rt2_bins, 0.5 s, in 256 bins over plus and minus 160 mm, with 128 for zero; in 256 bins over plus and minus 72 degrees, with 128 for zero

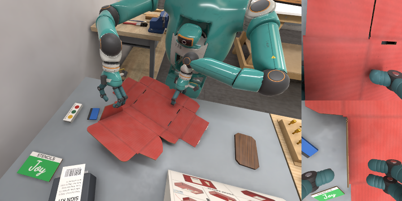R 617 -113 143, 34 10 -93, -3 99 10, 43, tips 0 -32 133, 12 29 135, -12 27 135. L 354 80 23, 29 2 -96, 96 0 29, 45, tips 0 32 129, 12 -31 131, -12 -30 131. Base. Camera 830 215 607, -54 -34 -78, -56 83 2

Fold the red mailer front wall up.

0 128 128 128 128 128 128 117 128 125 131 128 130 131 128 131 131 128 128 128 128 128 128 164 128 128 128 128 128 128 128 128 128 128 128 128
